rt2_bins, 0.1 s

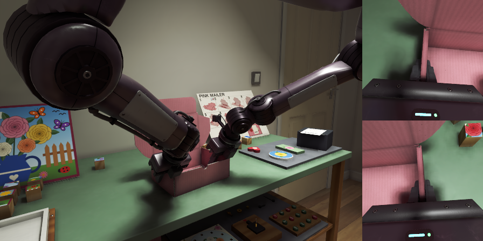R 499 -124 30, 56 4 -83, 6 -100 -1, 10. L 494 90 30, 64 4 -77, 6 -100 0, 9. Base. Camera -93 346 323, 85 -49 -17, -50 -86 -3

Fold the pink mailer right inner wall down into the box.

0 130 128 126 129 122 128 236 128 128 128 128 128 128 255 128 128 128
